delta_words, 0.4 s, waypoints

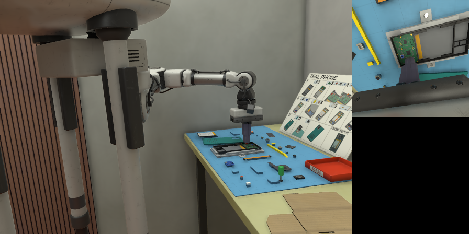R 250 310 1011, 0 100 1, -99 0 -16, 0. Base. Camera 346, -1 20 98, 100 6 0

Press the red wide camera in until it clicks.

R down 4 tipaway 0 B500500500
